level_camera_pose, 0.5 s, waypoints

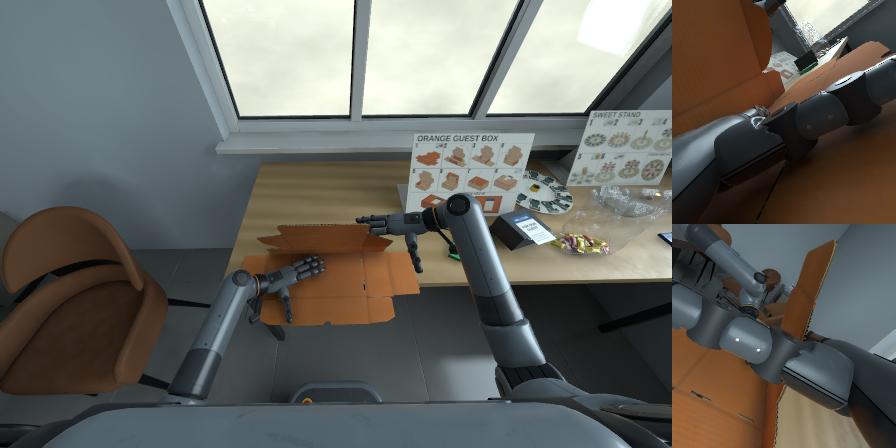R 145 541 374, -29 96 6, -95 -29 14, 96, tips 124 2 32, 33 143 96, 6 153 101, -22 144 97. L -114 711 320, 40 90 16, -76 42 -50, 96, tips 124 -2 32, 34 -144 94, 6 -154 101, -22 -146 95. Base. Head -1 50. Camera 1440, 0 77 64, 100 0 0
R536635344471596506405471514096t500500500i500500500m500500500r500500500 L472678330540590516424542450096t500500500i500500500m500500500r500500500 B500500500 E500500

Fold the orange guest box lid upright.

R537645329472596506405471514096t500498499i501504495 L471680329537592512423538449096t500502500i500502503m500508507r501504504
